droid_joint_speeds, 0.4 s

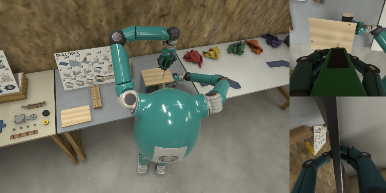R joints 61 51 -81 85 3 56 -16, 398 -11 136, -21 98 1, -93 -21 30, 9, tips 0 -14 145, 12 11 145, -12 12 145. L joints 132 46 -76 105 -51 92 15, 297 1 404, 1 1 -100, 28 -96 -1, 35, tips 0 27 144, 12 -26 146, -12 -25 146. Torso joints 485. Base. Camera -552 215 1235, 58 -7 -81, -3 -100 7

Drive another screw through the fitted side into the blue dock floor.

[-0.01, -0.01, 0.00, -0.01, 0.00, 0.00, 0.00, 1.00, 0.000, 0.000, 0.000, 0.000, 0.000, 0.000, 0.000, 0.000, 0.000, 0.11, 0.25, 0.16, -0.23, 0.19, 0.43, -0.22, 0.84, 0.000, 0.000, 0.000, 0.000, 0.000, 0.000, 0.000, 0.000, 0.000, 0.002, 0.000, 0.000, 0.000]
